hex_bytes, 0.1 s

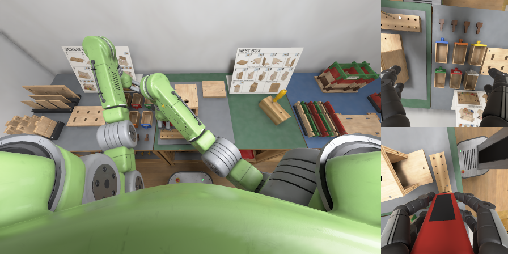R -109 568 290, 1 100 2, -18 2 -98, 33, tips 20 -25 146, 18 25 145, -18 27 146, -18 -23 145. L -310 539 426, 1 100 0, -100 1 -6, 126, tips 18 89 137, 18 -89 137, -18 -89 137, -18 89 136. Base. Head 0 65. Camera 782, 0 91 42, 100 0 0

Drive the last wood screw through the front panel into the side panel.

7EF81983D800800800DA080080080080080080080080080080080080080080080080080080000A800800800800800800800800800800800800800800800800800
